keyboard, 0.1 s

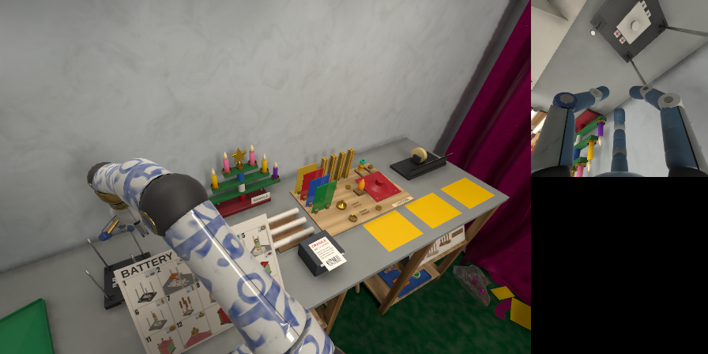R -388 641 519, -7 97 22, -67 -20 71, 35, tips 0 -25 146, 22 13 147, -22 13 146. Base. Camera 858, 0 65 76, 100 0 0

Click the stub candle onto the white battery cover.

> d19 w14
